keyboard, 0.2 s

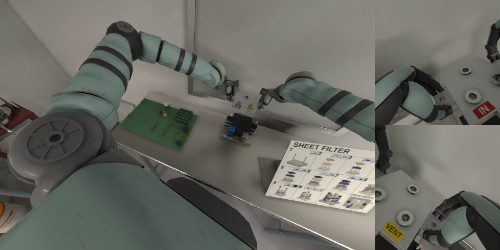R 335 410 414, -14 99 5, 40 1 92, 23, tips 13 21 104, 18 56 105, 3 56 105. L 209 411 471, 40 90 -17, -41 1 -91, 23, tips 13 -20 104, 18 -55 105, 3 -56 105. Base. Head 33 54. Camera 674, 0 81 59, 100 1 0

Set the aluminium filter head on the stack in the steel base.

R> d2 s1 x15 L> d2 s1 x15 B 5 -28 -0.6
